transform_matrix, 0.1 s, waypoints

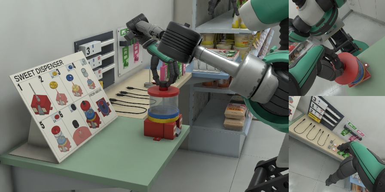R 407 -437 393, 0 0 -100, 100 0 0, 96, tips 15 -12 123, 21 106 124, 4 106 125, -13 107 122, -28 104 102. L 482 28 190, 0 -1 -100, 100 3 0, 22, tips 18 -29 124, 21 -67 125, 4 -64 125, -13 -61 122, -28 -63 109. Base. Camera -23 1174 539, 43 -85 -30, -89 -45 -1
right matrix: 0.000 1.000 -0.001 0.407 1.000 0.000 0.000 -0.437 0.000 -0.001 -1.000 0.393; gripper: 0.096; thumb: 0.015 -0.012 0.123; index: 0.021 0.106 0.124; middle: 0.004 0.106 0.125; ring: -0.013 0.107 0.122; little: -0.028 0.104 0.102
left matrix: -0.026 1.000 -0.001 0.482 1.000 0.026 -0.005 0.028 -0.005 -0.001 -1.000 0.190; gripper: 0.022; thumb: 0.018 -0.029 0.124; index: 0.021 -0.067 0.125; middle: 0.004 -0.064 0.125; ring: -0.013 -0.061 0.122; little: -0.028 -0.063 0.109
base: 0.000 0.000 0.000

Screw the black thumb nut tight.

right matrix: 0.000 1.000 0.000 0.406 1.000 0.000 0.000 -0.437 0.000 0.000 -1.000 0.394
left matrix: 0.301 0.954 0.005 0.481 0.954 -0.301 -0.002 0.029 0.000 0.005 -1.000 0.192; gripper: 0.008; thumb: 0.015 -0.051 0.116; index: 0.020 -0.052 0.121; middle: 0.004 -0.059 0.123; ring: -0.013 -0.062 0.122; little: -0.027 -0.064 0.109
